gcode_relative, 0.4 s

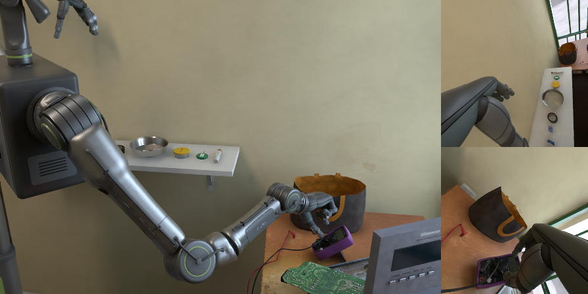R 766 -452 119, 41 -25 -88, 88 37 31, 22, tips 18 26 148, 18 80 150, 8 52 89, -12 48 79, -25 47 71. L 338 367 661, 0 0 -100, -100 0 0, 114, tips 18 13 147, 25 -124 148, 5 -124 149, -15 -125 145, -33 -123 122. Camera -230 -1247 889, 55 74 -38, 80 -60 0

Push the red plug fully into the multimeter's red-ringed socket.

T1 G91 G1 X-12.5 Y10.9 Z-6.2 A3.8 B-3.9 C-13.2 S10.3
T1 M100 (thumb) 0.1 6.1 0.1
T1 M100 (index) 0.2 -8.1 0.2
